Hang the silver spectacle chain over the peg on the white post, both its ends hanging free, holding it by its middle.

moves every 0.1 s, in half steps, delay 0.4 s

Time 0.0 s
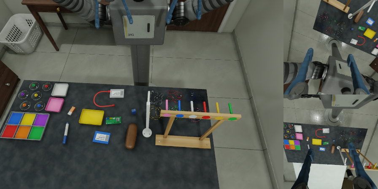C559 R470621408500600500599500517124e399589436 L544626421500600500401500483124e614599447

hold
R506512501500506500500 L504500500
R517530502500514500500 L509500500500496500500
R531558500500528500500 L521500499500494500500
R544584502500540500500 L531500500500490500500
R555606501500550500500 L541500499500488500500
R562620502501558498500 L547500499500484500500
R566626502501562498500 L548500498500484500500
R565630504501564498500 L547500499500484500500
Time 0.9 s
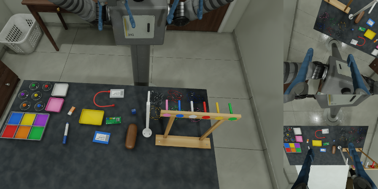C559 R473627408500600500600500507124e399591433 L546626420500600500402500481124e615600448

R567632505501564498500 L540500500500486500500
R565632504501564498500 L531500500
R565634504499564497500 L521500499501494498500
R563634503499564497500
R563634503499564497500
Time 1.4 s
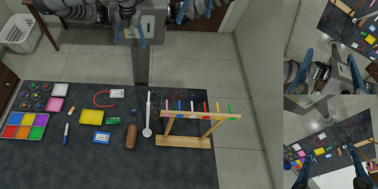C559 R486652408499600500594501465124e404601418 L556626420499600500405499470124e620603453

R562636502501564498500
R560636501501564498500
R558636500499564497500
R557638502498564499500
R555638501498564499500
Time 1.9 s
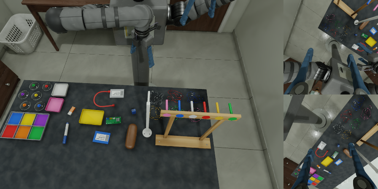C559 R500680409499600500568500427124e415612405 L559626420500600500406500467124e622603456

R554640500498564499500
R549640500499564497500
R545642500499556497500
R538642499498544499500
R530630499498528499500
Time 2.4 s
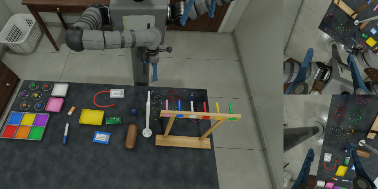C559 R512709410499600501528501404124e430628395 L559626420500600500406500467124e622603456

R521612497498516499500
R513584497
R505558498
R501534498
hold
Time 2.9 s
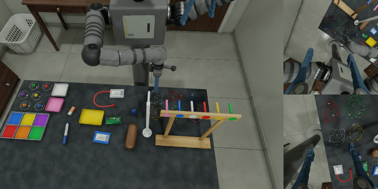C559 R521740410500600501494501400124e444650389 L559626420500600500406500467124e622603456

hold
hold
hold
R500506500500506500460
R502512501500514500460
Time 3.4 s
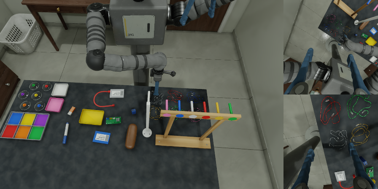C559 R521747410500600500493500400124e445655389 L559626420500600500406500467124e622603456

R502520501500524500460
R502524501500530500500
R502528501500534500460
R502532501500538500460
R502534501500538500460
R502534501500538500460
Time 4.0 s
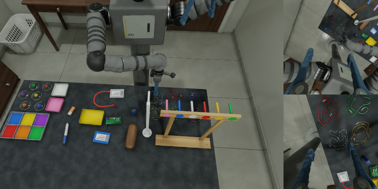C559 R522750410500600500482500402100e445658389 L559626420500600500406500467124e622603456

R504530502500534500472
R503526499498528499500
R502532501498518499500
R500540500
R502546501500504500500
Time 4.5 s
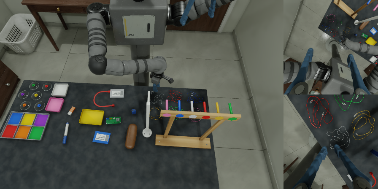C559 R522757410500600501456500410014e446665389 L559626420500600500406500467124e622603456

R500544500
R500538500
R500532500
R500526500
R500520500
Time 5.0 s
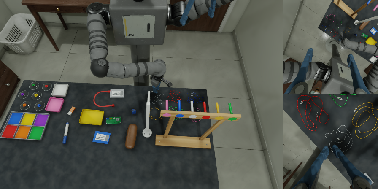C559 R522764410500600500449500414014e446670389 L559626420500600500406500467124e622603456

R500516500
hold
R500508500
hold
hold
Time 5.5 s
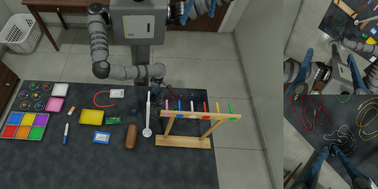C559 R522770410500600500449500414014e447675390 L559626420500600500406500467124e622603456

R501506503500492500500
R504504509500484500500
R507504517500474500500
R510504525500466500500
R510504532500458500500
R509504536502454501500
R508502538502454501500
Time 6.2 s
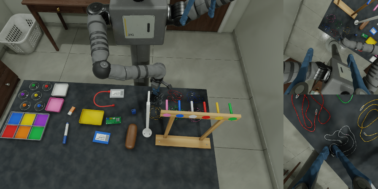C559 R523770411500600500453500412013e448674390 L559626420500600500406500467124e622603456

R508504538502454501500
R509504540501466498500
R509502540501480498500
R510502539500490500500
R509502531
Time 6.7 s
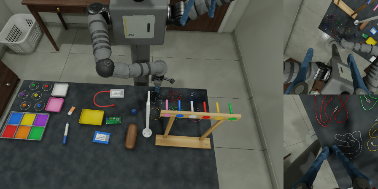C559 R525770416500600500481500402013e452672391 L559626420500600500406500467124e622603456

R507502517488498501500
R503502504474500502500
R503502495462500503500
R500504491458500503500
R500504491456500502500e571488527
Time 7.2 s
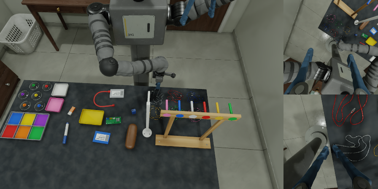C559 R526770423500600498493498400014e458671392 L559626420500600500406500467124e622603456

R499506493456500502500e570504531
R499506493456500502500e551546528
R501508494458500503500e530582524
R499506497470500502500e513578518
hold
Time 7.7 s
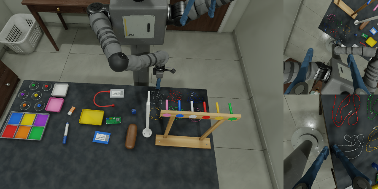C559 R526771422498596473494473404014e469667395 L559626420500600500406500467124e622603456

R500504500493500501486
hold
hold
hold
hold
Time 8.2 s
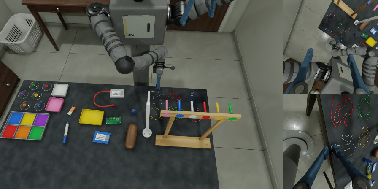C559 R526772422497587451494451413014e476678400 L559626420500600500406500467124e622603456

hold
R499502502504500500500 L500500500
R500496500509500500500
R499486497519500498500
R499474493528500498500
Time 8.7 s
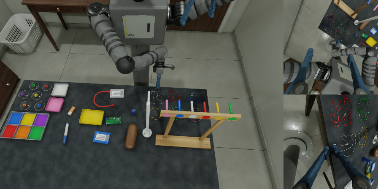C559 R526772422497587450494450413007e476678400 L559626420500600500406500467124e622603456

R498460486537500499500
R499452484542500497500
R500454482538500497500
R499464484531500496500
R501476489521500497500
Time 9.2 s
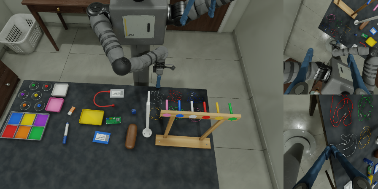C559 R526769421497592460494460409000e471678398 L559626420500600500406500467124e622603456

hold
R501494498
hold
hold
hold
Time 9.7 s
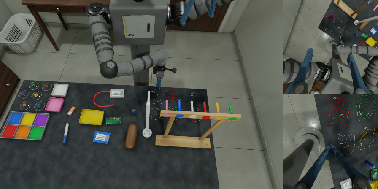C559 R526761418499598482493482402000e455677392 L559626420500600500406500467124e622603456

R496484491503500499500
R492464480507500499500
R490440468512500499500
R486420461516500499500
R486400457519500498500e446452486
R485384454519500498500e447444489
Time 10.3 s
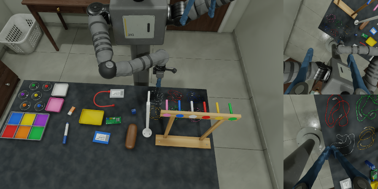C559 R526760418499599484493484402000e454677392 L559626420500600500406500467124e622603456

R486374457516500499500e454434492
R486370461513500500500e464426495
R490368468e475420501
R491368473
R495370479
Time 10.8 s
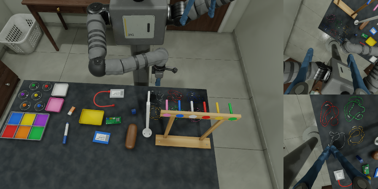C559 R523738408500600496493496400000e442665389 L559626420500600500406500467124e622603456

R496370487502500501500
R497370492
R499370497
R500368500e503418521
R498372499
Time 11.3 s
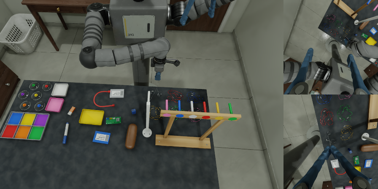C559 R521713403500600500493500400000e439651389 L559626420500600500406500467124e622603456

R497382492
R492396480
R487416464
R480436447
R475458431
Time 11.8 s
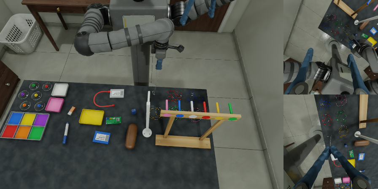C559 R521683402500600500493500400000e438630394 L559626420500600500406500467124e622603456

R469474419
R466488413
R465496410
R467498411
R467498411
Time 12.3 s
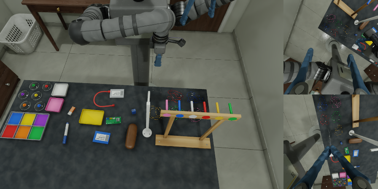C559 R517670393500600501493501400000e436622397 L559626420500600500406500467124e622603456

R469500419e495506497
R473500430
R480502447
R487500464
R492500480
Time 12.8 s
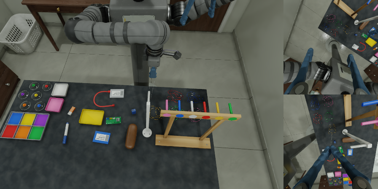C559 R510669372500600501493501400000e432620398 L559626420500600500406500467124e622603456

hold
hold
R501500498
hold
hold
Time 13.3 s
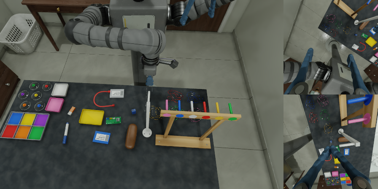C559 R507669365500600501493501400000e432621398 L559626420500600500406500467124e622603456

hold
hold
hold
hold
hold
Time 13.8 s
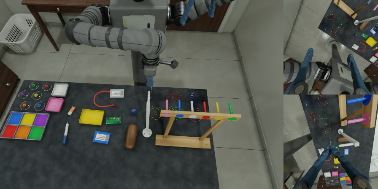C559 R507669365500600500493500400000e432621398 L559626420500600500406500467124e622603456

hold
hold
hold
hold
hold
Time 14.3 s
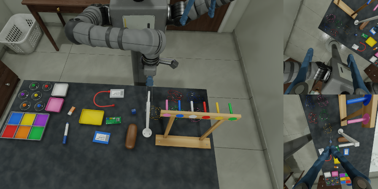C559 R507669365500600500493500400000e432621398 L559626420500600500406500467124e622603456

hold
hold
hold
hold
hold
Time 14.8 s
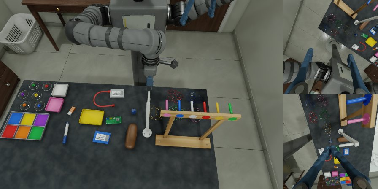C559 R507669365500600500493500400000e432621398 L559626420500600500406500467124e622603456

hold
hold
hold
hold
hold
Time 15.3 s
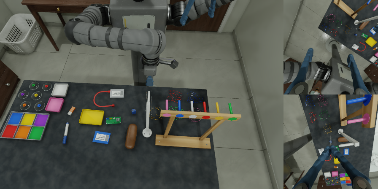C559 R507669365500600500493500400000e432621398 L559626420500600500406500467124e622603456

hold
hold
hold
hold
hold
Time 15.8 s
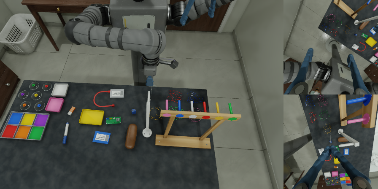C559 R507669365500600500493500400000e432621398 L559626420500600500406500467124e622603456

R497498496
R495496493
R495494484
R495496475
R498500468
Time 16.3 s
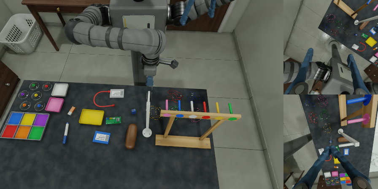C559 R507669365500600500493500400000e432621398 L559626420500600500406500467124e622603456

R499504463
R498504461
R497506458
R495506457
R492506458
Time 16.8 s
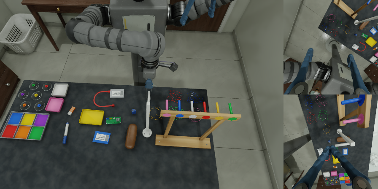C559 R506669359500600501493501400000e434620398 L559626420500600500406500467124e622603456

R487506464
R481506472
R474506485
R470508493
R471514499
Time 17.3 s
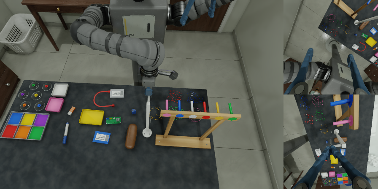C559 R505670352500600501493501400000e437621398 L559626420500600500406500467124e622603456

R477518502
hold
R493508501
hold
hold
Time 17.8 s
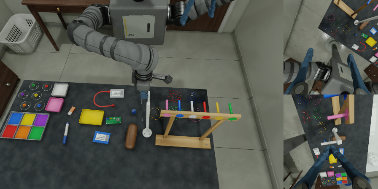C559 R499672349500600500493500400000e433623397 L559626420500600500406500467124e622603456

R500500500
hold
hold
hold
hold
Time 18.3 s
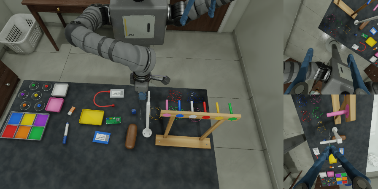C559 R498673349500600500493500400000e432623397 L559626420500600500406500467124e622603456

R500500500500500500514
hold
hold
hold
hold
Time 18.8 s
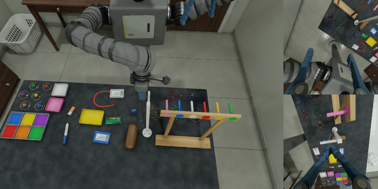C559 R498673349500600500493500400000e432623397 L559626420500600500406500467124e622603456

hold
R500496500
R500488500
R500472504
R501454512
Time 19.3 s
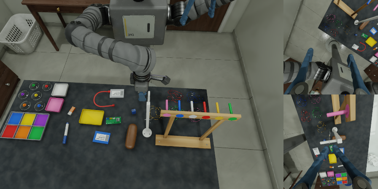C559 R498673349500600500493500400014e432623397 L559626420500600500406500467124e622603456

R502438523500500500536
R503426542
R504424558
R506432568
R506446568
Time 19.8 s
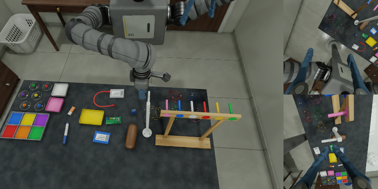C559 R499668350500600500493500400014e432621398 L559626420500600500406500467124e622603456

R505464556
R503476542
R501488525e492498503
hold
R500500504
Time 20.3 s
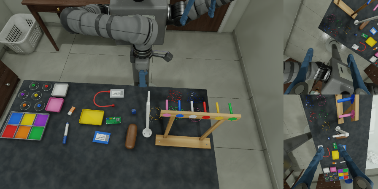C559 R500654362500600500493500400050e431612403 L559626420500600500406500467124e622603456

hold
hold
hold
hold
hold
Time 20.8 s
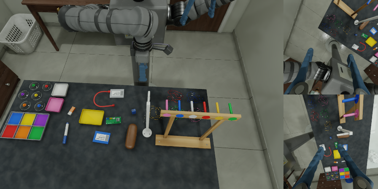C559 R500652367500600500493500400050e429610404 L559626420500600500406500467124e622603456

hold
hold
hold
hold
hold
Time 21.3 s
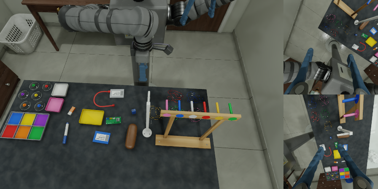C559 R500652367500600500493500400050e429610404 L559626420500600500406500467124e622603456

hold
hold
hold
hold
hold
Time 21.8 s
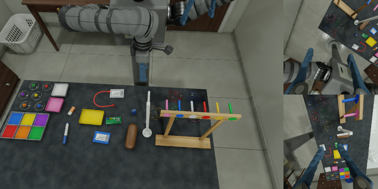C559 R500652367500600500493500400050e429610404 L559626420500600500406500467124e622603456

hold
hold
hold
hold
hold
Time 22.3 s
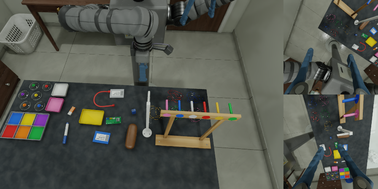C559 R500652367500600500493500400050e429610404 L559626420500600500406500467124e622603456

hold
hold
hold
hold
hold
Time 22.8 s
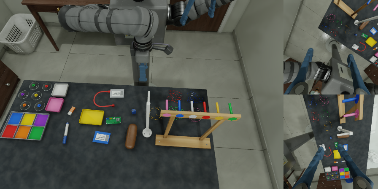C559 R500652367500600500493500400050e429610404 L559626420500600500406500467124e622603456

hold
hold
hold
hold
hold
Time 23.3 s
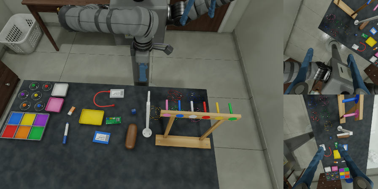C559 R500652367500600500493500400050e429610404 L559626420500600500406500467124e622603456

hold
hold
hold
hold
hold
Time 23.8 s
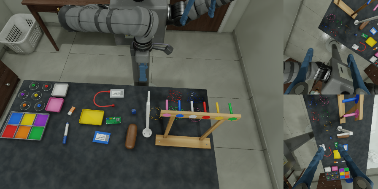C559 R500652367500600500493500400050e429610404 L559626420500600500406500467124e622603456

hold
hold
hold
hold
hold
